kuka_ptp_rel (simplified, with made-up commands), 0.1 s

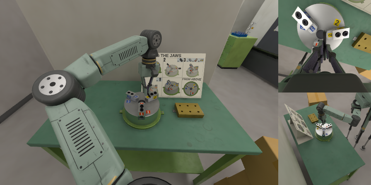R joints -62 112 76 96 62 106 110, 679 83 185, -11 0 -99, 51 -86 -5, 7. Torso joints 607. Base. Camera 239 20 528, 76 18 -63, 23 -97 0

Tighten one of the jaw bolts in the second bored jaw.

PTP_REL {A1 2.64, A2 0.47, A3 1.07, A4 -1.59, A5 -0.90, A6 0.48, A7 -2.69}
GRIP(0.0)
